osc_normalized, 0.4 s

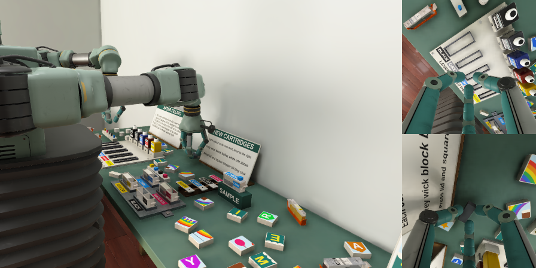R 603 97 46, 10 6 -99, -96 28 -8, 25, tips 0 -20 147, 17 10 147, -18 11 147. L 395 383 129, 0 0 -100, 100 -2 0, 17, tips 0 16 147, 14 -8 147, -14 -9 146. Base. Camera 42 -746 390, 56 79 -26, 82 -56 5

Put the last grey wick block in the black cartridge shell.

[-0.017, -0.009, 0.060, 0.000, 0.000, 0.000, 0.67, 0.000, 0.000, 0.000, 0.000, 0.000, 0.000, 0.000, 0.000, 0.000, 0.000, 0.000, 0.000, 0.000, 0.000, 0.000, 0.76, 0.000, 0.000, 0.000, 0.000, 0.000, 0.000, 0.000, 0.000, 0.000, 0.000, 0.000, 0.000]
